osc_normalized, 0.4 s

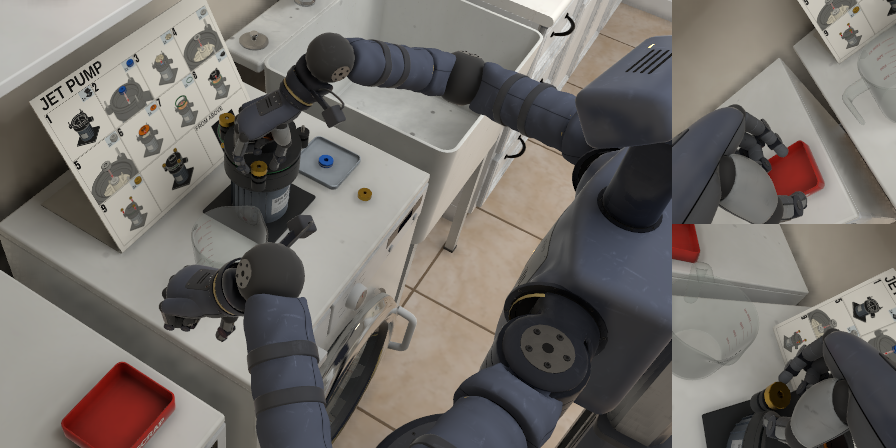R 584 5 182, 0 0 -100, 71 71 0, 19, tips 14 23 124, 15 71 125, 6 44 74, -10 40 66, -21 39 59. L 465 320 215, 0 0 -100, -100 0 0, 25, tips 15 -19 125, 15 -75 125, 6 -43 74, -10 -40 66, -22 -39 59. Base. Camera 118 760 1059, 26 -61 -75, -87 -49 11

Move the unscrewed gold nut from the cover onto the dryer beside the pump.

[0.009, 0.004, -0.002, 0.000, 0.000, 0.000, 0.69, 0.008, 0.021, -0.001, 0.004, -0.028, 0.001, 0.000, 0.000, 0.000, 0.000, 0.000, 0.000, 0.000, 0.000, 0.000, 0.000, 0.000, 0.000, 0.000, 0.000, 0.000, 0.49, 0.000, 0.000, 0.000, 0.000, 0.000, 0.000, 0.000, 0.000, 0.000, 0.000, 0.000, 0.000, 0.000, 0.000, 0.000, 0.000, 0.000, 0.000]
